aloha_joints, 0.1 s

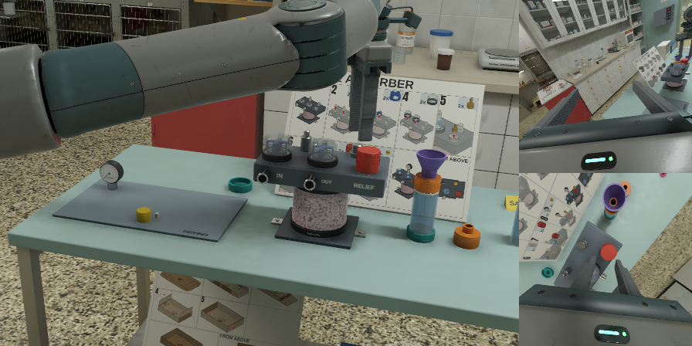R joints 105 53 -97 60 -86 97 63, 690 -559 230, 2 -1 -100, -83 -56 -1, 46. L joints 57 35 -10 138 -124 89 19, 602 182 443, 83 -52 -20, -55 -82 -17, 128. Torso joints 674. Base. Camera -390 -825 575, 85 37 -37, 41 -91 3
[0.991, 0.617, -0.172, 2.412, -2.173, 1.547, 0.340, 1.00, 1.829, 0.924, -1.694, 1.043, -1.493, 1.700, 1.096, 0.36, 0.674, 0.000, 0.000, 0.000]

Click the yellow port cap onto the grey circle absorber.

[0.991, 0.617, -0.172, 2.411, -2.172, 1.547, 0.340, 1.00, 1.848, 0.976, -1.678, 1.341, -1.502, 1.678, 1.218, 0.36, 0.674, 0.000, 0.000, 0.000]
